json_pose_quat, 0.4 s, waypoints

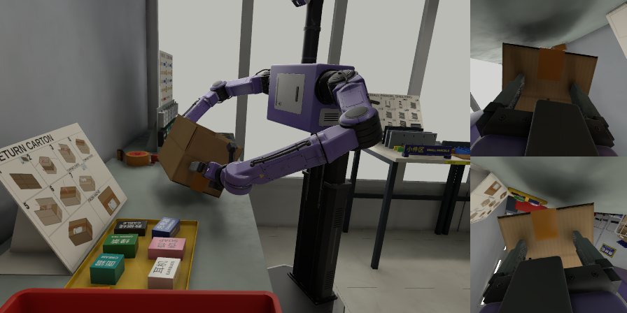R 511 -146 128, 12 97 -23, -89 0 -46, 94. L 512 151 127, 12 -97 -23, 88 0 47, 94. Base. Camera 820 1062 438, -39 -88 -25, -92 39 5
{"right": {"position": [0.511, -0.146, 0.128], "rotation": [0.553, -0.647, 0.441, 0.284], "gripper": 0.094}, "left": {"position": [0.512, 0.151, 0.127], "rotation": [0.554, 0.648, 0.440, -0.283], "gripper": 0.094}, "base": [0.000, 0.000, 0.000]}

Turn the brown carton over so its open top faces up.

{"right": {"position": [0.520, -0.140, 0.096], "rotation": [0.434, -0.581, 0.561, 0.400]}, "left": {"position": [0.521, 0.146, 0.095], "rotation": [0.433, 0.584, 0.558, -0.400]}}
